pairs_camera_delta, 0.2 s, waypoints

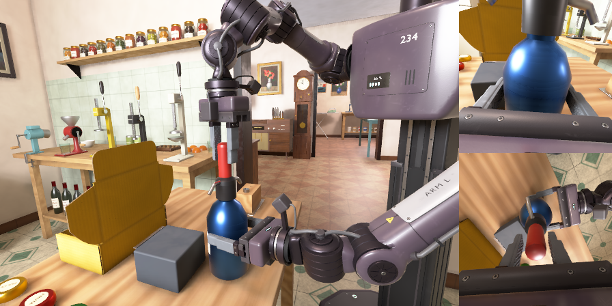R -10 6 490, 3 98 19, 66 12 -74, 40. L -4 173 521, -78 0 62, 61 -17 77, 90. Base. Camera 1126, -4 -98 -19

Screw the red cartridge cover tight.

R: position x=-1 y=+0 z=+0 rotation rx=-1.0 ry=-27.5 rz=-5.3 | L: position x=+0 y=+0 z=+0 rotation rx=-0.2 ry=+0.0 rz=+0.0 grip=-10 | base forward=+0 left=+0 turn_left=+0.0
